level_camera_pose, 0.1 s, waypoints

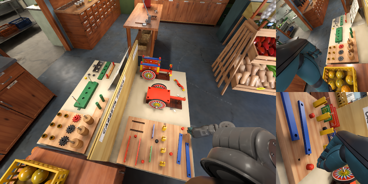R 369 758 201, -18 87 47, -94 -1 -35, 0, tips 15 40 124, 17 51 125, 7 44 68, -10 41 61. L -463 260 -193, 0 100 0, 33 0 -94, 96, tips 15 12 123, 21 -106 124, 4 -106 125, -13 -107 122. Base. Head -48 55. Camera 1714, 0 81 58, 100 0 0
R592690300482587547406499465000t500500500i500500500m500500500r500500500 L384565202500600500533500406096t500500500i500500500m500500500r500500500 B500500500 E500500

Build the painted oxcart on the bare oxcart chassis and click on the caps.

R587689305482587546406499465005t500489500i497516501m499500505r500499505 L384565202501600500533500406096 B500500499 E503501
